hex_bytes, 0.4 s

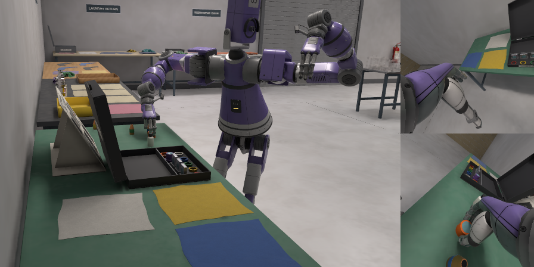R -224 528 1877, 0 100 0, 22 0 -98, 38, tips 15 19 124, 24 72 125, 6 72 125, -10 40 66. L 395 173 1470, 0 100 0, 41 0 91, 96, tips 15 12 123, 21 -106 124, 4 -106 125, -13 -107 122. Base. Camera 556, 1 27 96, 100 -3 0

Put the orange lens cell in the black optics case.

800800800800800800D2480E89C7EB7F37B37F78007B17EE8007FF7DD800800800800800800000800800800800800800800800800800800800800800800
